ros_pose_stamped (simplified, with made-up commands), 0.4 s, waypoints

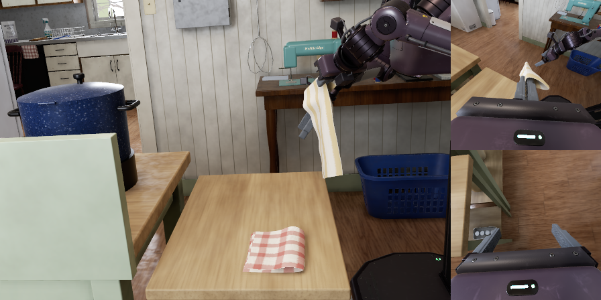R 403 -122 795, 56 0 -83, 0 -100 0, 110. L 357 210 1012, 38 -78 -50, -90 -43 -1, 2. Camera 449 1464 1224, 13 -95 -29, -99 -11 -8
right_pose: {position: {x: 0.4029, y: -0.1216, z: 0.7946}, orientation: {x: -0.956, y: -0.001, z: -0.295, w: 0.002}}
right_gripper: {position: 0.1100}
left_pose: {position: {x: 0.3566, y: 0.2100, z: 1.0120}, orientation: {x: 0.732, y: -0.462, z: 0.425, w: 0.264}}
left_gripper: {position: 0.0023}

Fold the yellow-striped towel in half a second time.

right_pose: {position: {x: 0.4031, y: -0.1217, z: 0.7943}, orientation: {x: -0.956, y: -0.001, z: -0.294, w: 0.002}}
left_pose: {position: {x: 0.3558, y: 0.2094, z: 1.0019}, orientation: {x: 0.728, y: -0.471, z: 0.410, w: 0.282}}
left_gripper: {position: 0.0000}
